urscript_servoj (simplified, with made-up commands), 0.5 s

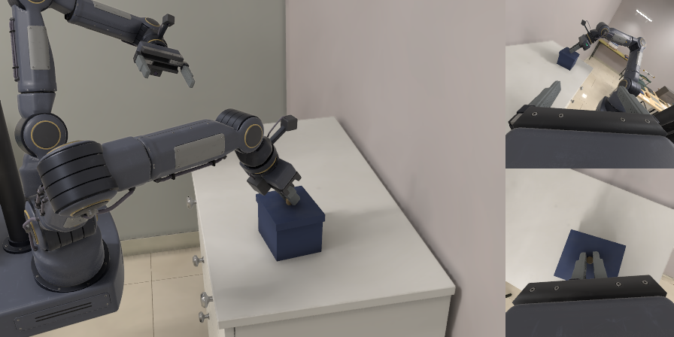R joints 80 31 90 106 126 -50 4, 496 -311 111, 52 17 -84, 31 -95 0, 12. L joints 10 8 -5 106 54 89 86, 381 132 238, -2 -97 -23, -91 -8 40, 110. Torso joints 521. Base. Camera 49 -1260 757, 32 82 -48, 92 -38 -4
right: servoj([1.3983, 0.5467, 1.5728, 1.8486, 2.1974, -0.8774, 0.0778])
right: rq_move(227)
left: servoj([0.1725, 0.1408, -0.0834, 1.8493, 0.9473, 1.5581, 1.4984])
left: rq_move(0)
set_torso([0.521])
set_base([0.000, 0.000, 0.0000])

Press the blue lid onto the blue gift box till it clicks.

right: servoj([1.4024, 0.5401, 1.5876, 1.8394, 2.2101, -0.8931, 0.0727])
right: rq_move(255)
left: servoj([0.1729, 0.1404, -0.0838, 1.8513, 0.9470, 1.5579, 1.4960])
set_torso([0.522])
set_base([0.000, 0.000, -0.0007])
